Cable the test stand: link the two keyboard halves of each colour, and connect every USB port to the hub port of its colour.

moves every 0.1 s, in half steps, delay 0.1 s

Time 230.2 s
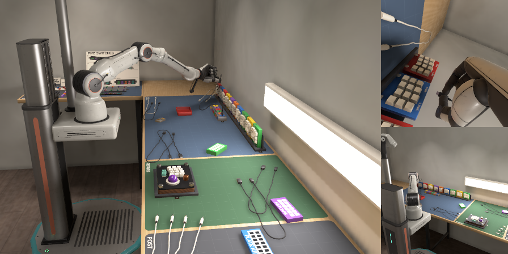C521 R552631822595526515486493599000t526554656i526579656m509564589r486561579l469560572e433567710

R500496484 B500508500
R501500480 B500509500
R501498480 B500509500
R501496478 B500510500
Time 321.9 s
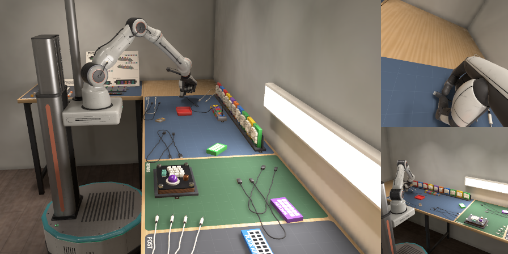C521 R486663826486599504532501595000t525551656i527576656m509564590r486561581l469559573e423537740

Rt502515492i502490495m500501499
Ri502489494
Rt503516491
Ri502488494
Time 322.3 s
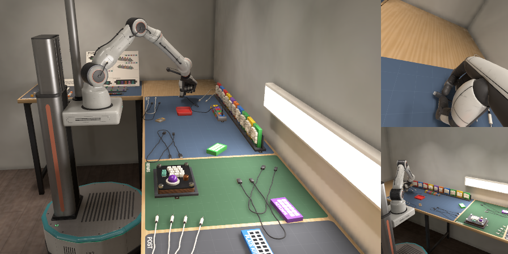C521 R486663826486599504532501595000t524551656i527576656m509564589r486561580l469560573e423537740

Rt502517491l501500499
hold
hold
hold
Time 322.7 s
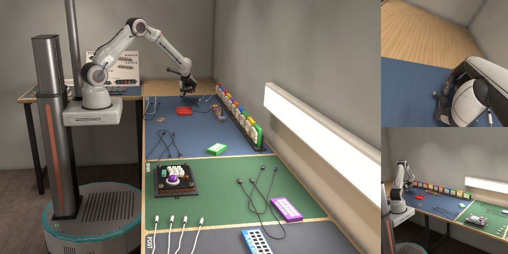C521 R486663826486599504532501595000t524551656i528576656m509564589r486561580l469560572e423537740

R500480498502500498500
R504460498503500492500
R516450496502500480500t504519489i501488493
R526450497498500470500i501488494
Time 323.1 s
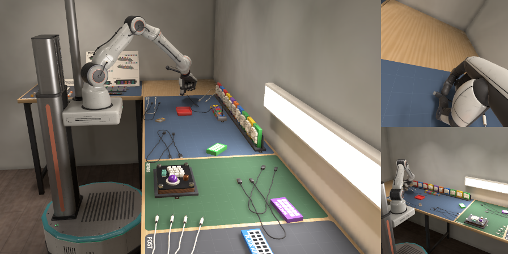C521 R488658826491599505532498595000t524551656i528576656m509564589r486561580l469560572e421535739

R532454496496498466500t504522487i501485492
R534460496494498465500t505523486i502484491
R538466495494500465500i500483490m500499501l500500501
R542466497494502465500t505524485
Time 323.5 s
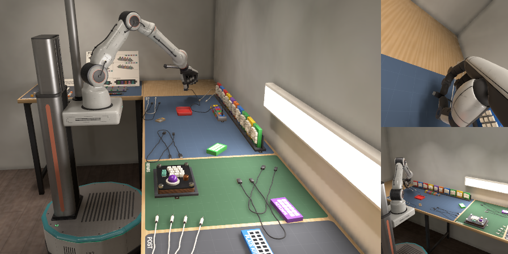C521 R496649825516599502530493595000t524551656i529576656m509564589r486561580l469560572e415528737

R542468497492502465500t506525484
R542470497490502465500
R542472497490502465500t506526483i504482490m500500501r500500501l501499501
R540476499492502467500t506527483
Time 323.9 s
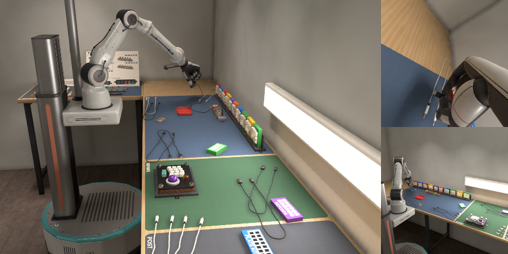C521 R508642825541591496529492595000t524551656i526576656m509563590r486561580l468560573e411526737

R538478499490502469500t506527482m500500501
R540478497488502471500t506528481i504481489m500500501
R540478497486504471500
R544480499486506469500t506529480i504480488
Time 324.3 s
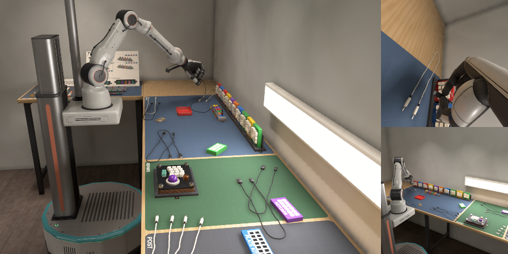C521 R518637824559580489528492596000t523551656i526576656m509563591r486561581l469559574e410527739

R548482500486506467500t507529480
R550480500484506466500t507530480i504479488m500500499
R550482498484508468500t507530479i504479487
R550482500484508468500t507531478i504478487r499500499
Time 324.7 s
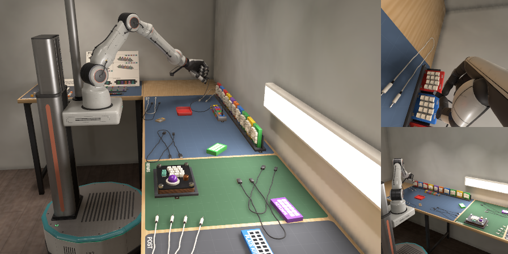C521 R530632824575562477532496595000t524551656i527576656m509563591r486561581l469559574e412531743

R552486500482510468500
R552490500482510468500t507532477l501500499
R553494502482510468500i505477486
R553498502482512468500t508533476m500501499r500501499
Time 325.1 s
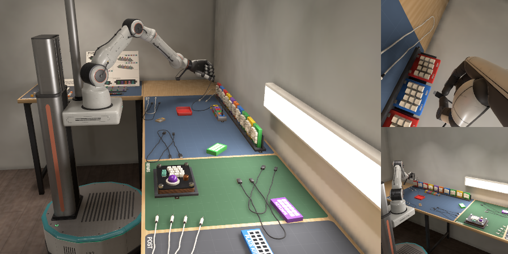C521 R542629823585540464539501592000t524551656i527576656m509563590r485560580l469559573e416539750

R551506502484512472500
R544514501491508479500
R534516500496504486500
R522516499499502494500
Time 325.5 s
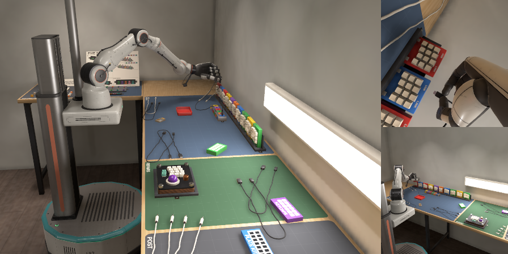C521 R553630823586521454546502589000t524552657i526576656m509564589r486561580l469559573e422553758

R512514501t508533475l500501499
Rt507531477i504479488m500500499r500501499
Rt507527480i504483491m500501498r500501498l500501499
R498498498t506523483i502487494m500501497r500501497l500501498
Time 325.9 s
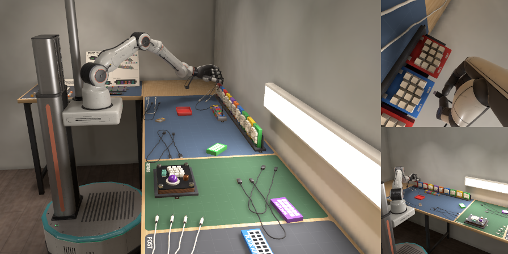C521 R555632823586520454547502588000t524552656i527576656m509564589r486562579l469560572e424558759

Rt506519486i502491497
Rt506519487i502492498m500499500r500500499l501500500
R500498498498504500500i501492497m500499502r500500501
R504500501492516501500
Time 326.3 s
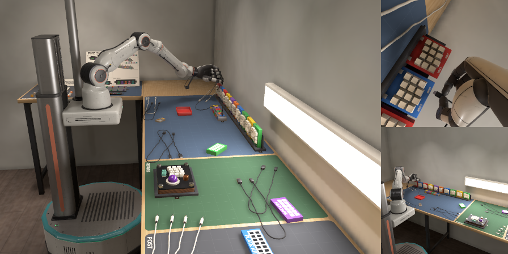C521 R556632823586520454547502588000t524551656i527576657m509564587r486562577l468560570e424558759

R503504506488524503500
R499506504t504520486i502489495r499500501l501499501
R496504499498504502500t504523484i503486493
Rt504525483i503484492
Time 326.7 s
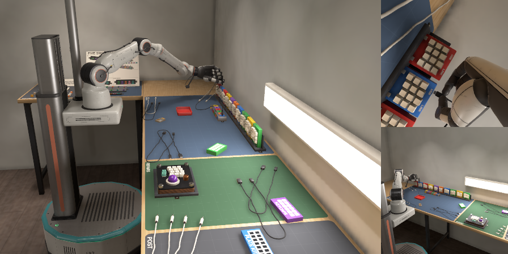C521 R556634823580518443557508582000t526551655i526577656m509564588r486562579l469560571e425566763

Rt503521486i502488495m500500499r500500499l500501500
Rt501518488i499491497
Rm499500500
Rm500500501l501499500
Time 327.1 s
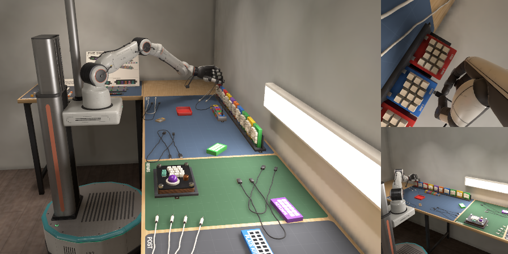C521 R556634823580519443557508582000t527552655i527577657m509564587r486561579l468560571e425566763

hold
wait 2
R498494498
R498492498
R498492496503492496500
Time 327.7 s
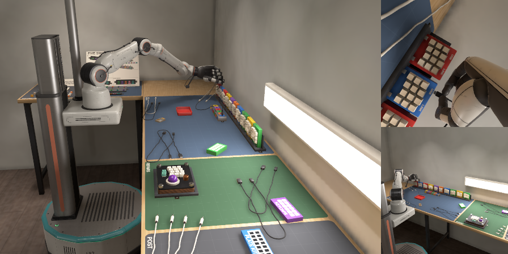C521 R556634823580519443557508582000t526552655i526577657m509564588r486561579l469559571e425566763

R497496492505482491500
R497496490507478491500t503520487i502489496r500500501
R495498493507480493500t503523485i503486494l501500501
R497500494503488496500t503525483i503483492
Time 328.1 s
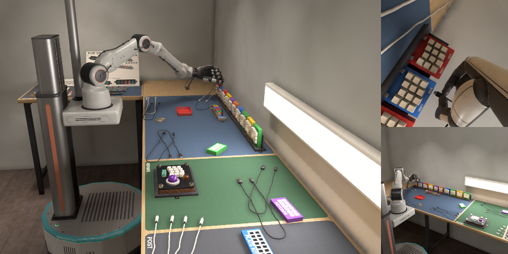C521 R556633823586517452548503588000t526552655i526577657m509564588r486561579l469559571e425560760

R498502498t503528481i503480489
R500500498r500500499
Rt502524484i501484492m500501498r499501498l500501499
Rt502520486i501489495r499501497l500501498
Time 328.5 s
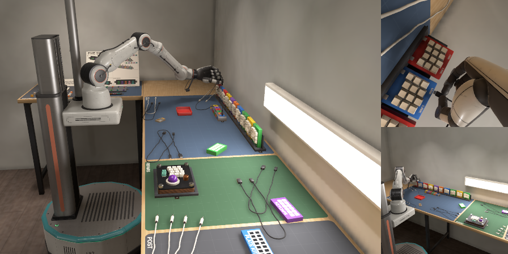C521 R556634823589516457543501590000t526552655i527576657m509564588r486561580l469559572e425558759

Rt502518487i501492497m500500499r500501499l500500499
R498498498m500499501
hold
hold
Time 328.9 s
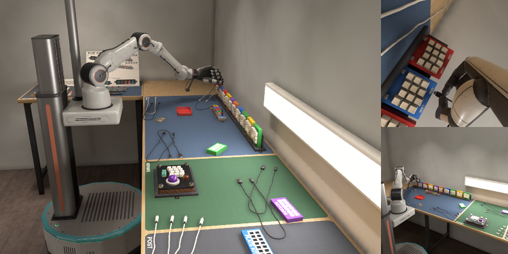C521 R556634823589516457543501590000t526552655i526577657m509564587r486562578l468560571e425558759

hold
R496498499m500500501r500499501l501500501
R494498499
R494498499
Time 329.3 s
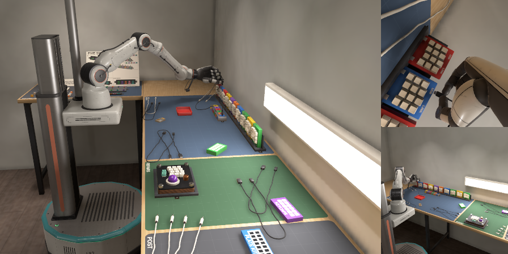C521 R556634823589516457543501590000t526552655i526577657m509564588r486562578l468560571e425558759

R498500498
hold
R498502496
R498502496
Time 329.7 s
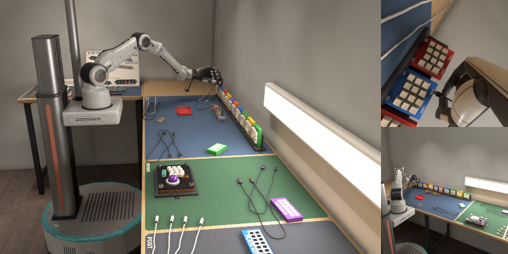C521 R555634823589516457543501590000t526552655i526577657m509564588r486561579l468560572e425559759

R498502498
Rt503521487i502487495
Rt503523485i503484493
Rt504526482i504481490
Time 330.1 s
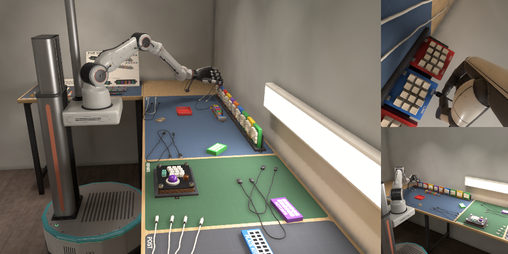C521 R555635823589516457543500590000t525552655i526577657m509564589r486561579l468560572e425559759

Rt505529480i505479488
R498502496t505532476i505475485
R498504496
hold
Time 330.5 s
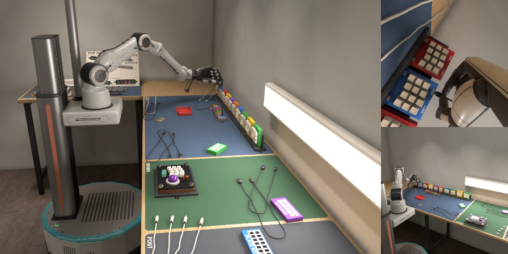C521 R555635823589516457543500590000t525552655i526577657m509564589r486561579l468560572e425559759

R498508498t505532476
hold
R498510496
R498512496
